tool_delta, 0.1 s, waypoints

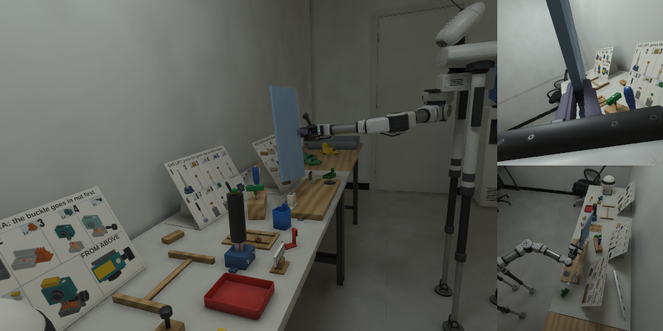R 209 193 1421, -62 -12 -78, -78 16 60, 12. Base. Camera 517, -2 23 97, 100 7 0

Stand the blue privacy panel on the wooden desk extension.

R498499499520495488488 B500500500
